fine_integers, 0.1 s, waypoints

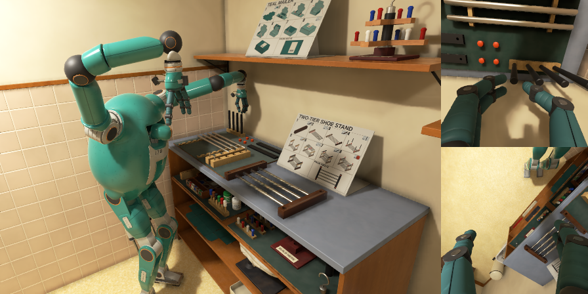R 400 -308 1252, 0 0 -100, -1 100 0, 126, tips 0 -75 146, 12 74 147, -12 74 147. L 409 657 1036, 0 -1 -100, -76 65 -1, 25, tips 0 22 145, 12 -21 147, -12 -20 147. Base. Camera 811 -1159 1485, -28 89 -36, 96 28 -4
40044,-30816,125233,-159,31375,-54,12610,0,-7489,14558,1151,7364,14674,-1151,7364,14674,40902,65726,103553,13120,-28467,154,2525,0,2180,14521,1152,-2075,14661,-1151,-2035,14677,0,0,0

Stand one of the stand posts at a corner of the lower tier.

40003,-30867,125264,-3,31406,-16,12610,0,-7487,14559,1151,7361,14675,-1152,7361,14675,40955,65711,100523,12984,-28571,173,1531,0,1780,14521,1152,-1575,14661,-1152,-1378,14683,19,-4,-5
